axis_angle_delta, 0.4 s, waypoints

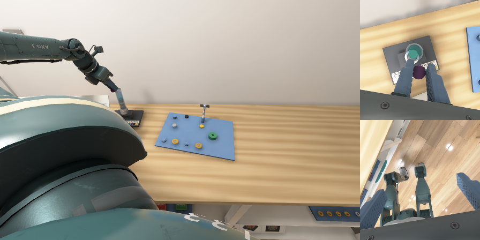R 372 -188 396, 0 0 -100, 0 -100 0, 110. L 283 701 218, 45 13 -88, 28 -96 1, 20. Base. Head 46 42. Camera 87 60 555, 52 54 -67, 72 -69 0

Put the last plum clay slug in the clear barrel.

right position: 0.0 0.0 0.0
left position: 1.7 1.3 -0.1; gripper: 1.1
base: 0.0 0.0 0.0
head: -0.1 0.0
